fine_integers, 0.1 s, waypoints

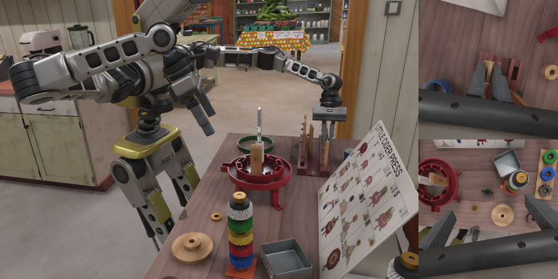R 427 -296 1126, 37 20 -91, 48 -87 0, 110. L 598 210 889, 10 -40 -91, -97 -25 0, 11. Base. Camera 802 -896 1394, -49 77 -41, 86 51 -6
42651,-29606,112594,-28709,-7431,-6405,11000,59772,20955,88863,22431,-17383,4878,1093,0,0,0

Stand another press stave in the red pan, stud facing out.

42629,-29614,112606,-28693,-7464,-6346,11000,59666,19674,92856,23241,-16490,5063,895,17,-6,-6
